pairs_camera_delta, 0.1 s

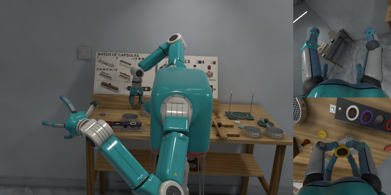R -64 52 2074, -4 95 31, -84 -20 50, 29, tips 0 -21 123, 21 0 123, 0 22 124, -21 0 124. L -286 70 1184, -66 -20 72, 75 -21 63, 126, tips 0 73 123, 73 0 123, 0 -73 123, -73 0 123. Base. Camera 844, 4 -95 -32

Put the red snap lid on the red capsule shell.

R: position x=+0 y=+0 z=-1 grip=-1 thumb thumb_x=+0 thumb_y=+0 thumb_z=+1 index index_x=+0 index_y=+0 index_z=+0 middle middle_x=+0 middle_y=+0 middle_z=+0 ring ring_x=+0 ring_y=+0 ring_z=-1
